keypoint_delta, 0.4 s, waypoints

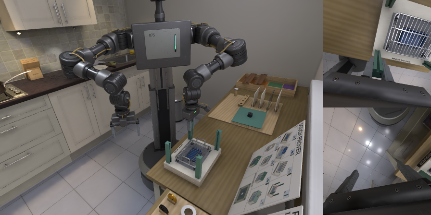R -210 528 716, 0 100 0, 99 0 13, 110. L 130 554 790, 0 100 0, -61 0 -79, 20. Base. Camera 1413, -3 47 88, 100 6 0

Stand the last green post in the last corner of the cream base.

R500500500 L500501500492501489510500513 B500500500
